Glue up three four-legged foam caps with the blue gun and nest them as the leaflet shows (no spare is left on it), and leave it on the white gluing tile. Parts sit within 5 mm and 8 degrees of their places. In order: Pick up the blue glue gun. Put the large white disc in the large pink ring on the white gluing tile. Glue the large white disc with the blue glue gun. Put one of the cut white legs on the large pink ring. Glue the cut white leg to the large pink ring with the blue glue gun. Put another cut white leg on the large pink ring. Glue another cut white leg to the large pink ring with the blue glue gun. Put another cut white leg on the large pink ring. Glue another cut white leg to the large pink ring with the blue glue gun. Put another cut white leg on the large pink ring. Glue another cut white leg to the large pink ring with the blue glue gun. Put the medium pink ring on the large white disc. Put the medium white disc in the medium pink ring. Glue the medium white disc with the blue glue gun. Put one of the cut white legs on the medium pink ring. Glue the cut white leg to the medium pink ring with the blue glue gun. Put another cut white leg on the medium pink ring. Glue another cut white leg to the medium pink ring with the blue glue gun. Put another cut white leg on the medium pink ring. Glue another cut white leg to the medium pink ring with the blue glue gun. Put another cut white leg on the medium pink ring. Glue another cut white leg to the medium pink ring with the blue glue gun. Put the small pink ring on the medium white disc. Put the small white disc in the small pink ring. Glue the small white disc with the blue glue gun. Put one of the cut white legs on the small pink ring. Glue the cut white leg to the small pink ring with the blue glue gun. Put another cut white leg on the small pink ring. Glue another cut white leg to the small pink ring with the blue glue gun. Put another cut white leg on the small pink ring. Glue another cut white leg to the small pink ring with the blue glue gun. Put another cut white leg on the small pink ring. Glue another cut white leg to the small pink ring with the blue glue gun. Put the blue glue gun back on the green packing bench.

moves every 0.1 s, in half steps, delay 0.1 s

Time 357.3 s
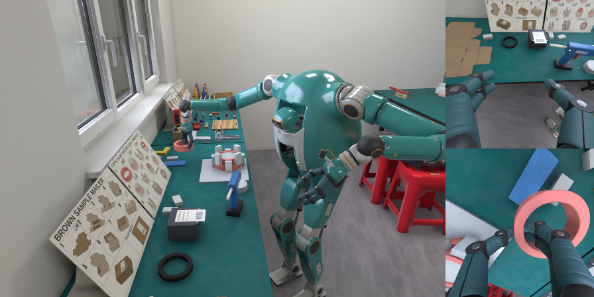C523 R445662648499600500439499580013t500484645i512513647m488514647e511610681 L559622451422562506508500600082t500550646i512451646m488451647e677595466

R522472381498506499500e464498458
R521470383498506499500e456478461
R522470385498506499500e454468456
R523470383498506499500e453470447
R523472383498506499500e455474439
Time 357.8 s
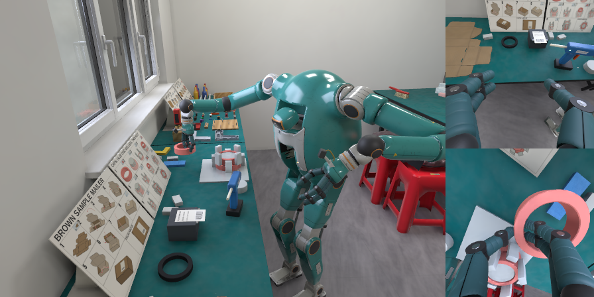C523 R451654616499600500444499583013t500484645i512513647m488514647e501607670 L559622451422562506508500600082t500550646i512451646m488451647e677595466

R523476381499504497500e454476430
R521472387498504499500e459476425
R519474397498506499500e466474428
R518478410e475480432
R513484431500502500500
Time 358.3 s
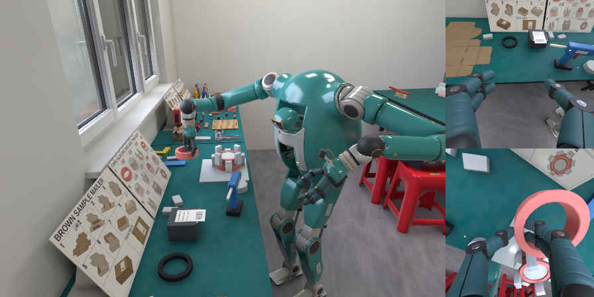C523 R456647588500600500447500585013t500484645i512513647m488514647e490600651 L559622451422562506508500600082t500550646i512451646m488451647e677595466

R509492454
R503496477
R501498492
hold
hold
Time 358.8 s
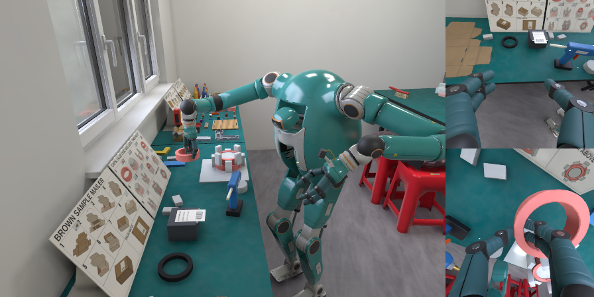C523 R459644575500600501449499586013t500484645i512513647m488514647e487599642 L559622451422562506508500600082t500550646i512451646m488451647e677595466

B500500499
B497503492
B491507480
R502498501 B485511464
B480516451
B476520440
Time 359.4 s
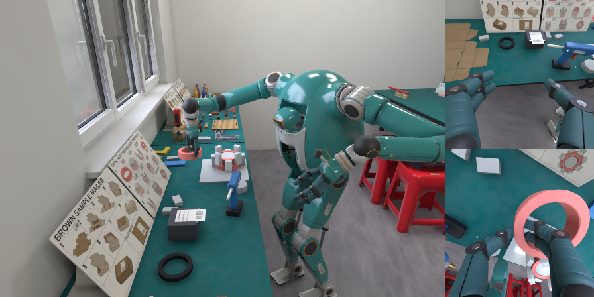C523 R462644582500600500454500589013t500484645i512513647m488514647e495599647 L555622453422562511514500599082t500550646i512451646m488451647e674595462

B473522433
B471524429
B471525426
B472524429
B474522435
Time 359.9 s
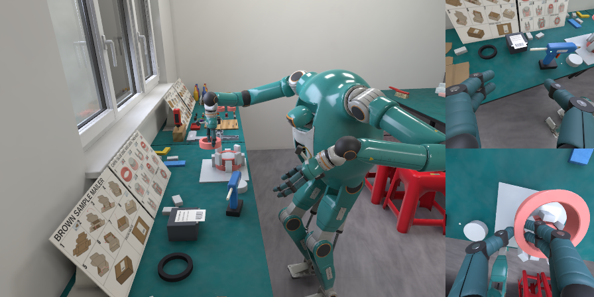C523 R485644612500600500477500597013t500484645i512513647m488514647e533599667 L544622463427562530538500592082t500550646i512451646m488451647e660595442

B477519443
B482515453
B487510467
B492505482
hold
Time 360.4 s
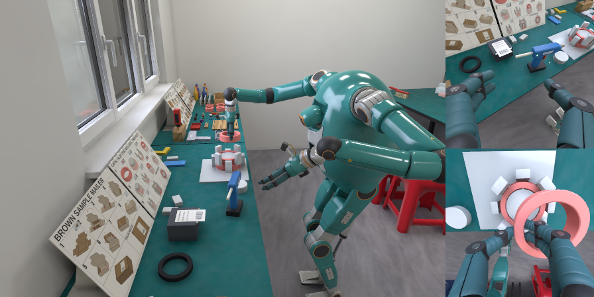C523 R508643630500600500497500600013t500484645i512513647m488514647e566599675 L536622473434562544556500583082t500550646i512451646m488451647e646595430

Rm500493497
hold
hold
hold
hold
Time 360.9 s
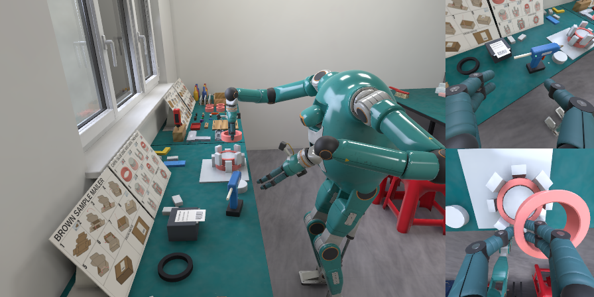C523 R509644631500600500498500600013t500484645i512513647m488514646e567599675 L535622474435562544556500583082t500550646i512451646m488451647e646595429

hold
hold
R492504479502502500500
R482510458
R474520442504502500500
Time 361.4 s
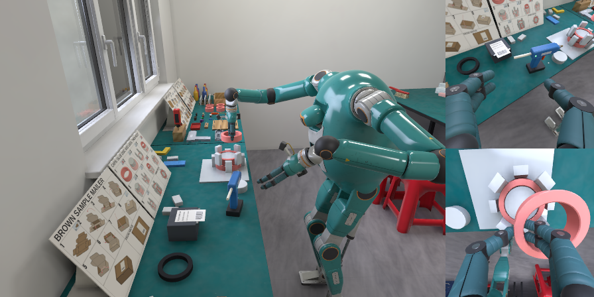C523 R509644630500600501498499600013t500484645i512513647m488514646e566600674 L536622474435562544556500583082t500550646i512451646m488451647e646595429

R474528442504502500500
R482534458502502500500
R490532479
R497520492
hold
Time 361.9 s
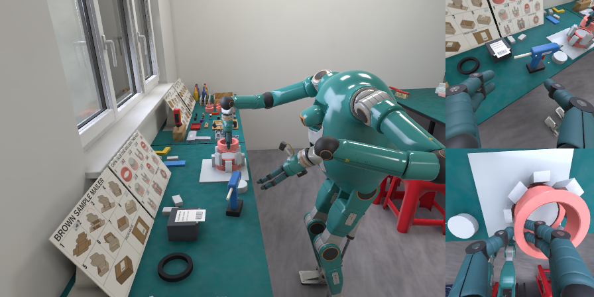C523 R503652618501600503500497600013t500484645i512513647m488514646e560603663 L535622474435562544556500583082t500550646i512451646m488451647e646595429

hold
hold
R496512504500500502500
R495524507498500504500
R497532506
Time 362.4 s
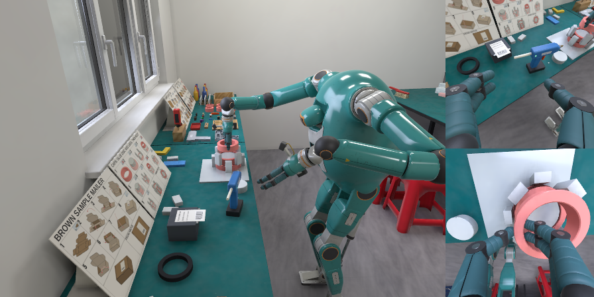C523 R503654618500600503500497600013t500484645i512513647m488514646e561603663 L536622474435562544556500583082t500550646i512451646m488451647e646595429

R498532502
R500532500
R500528500
R500522502
R500514500
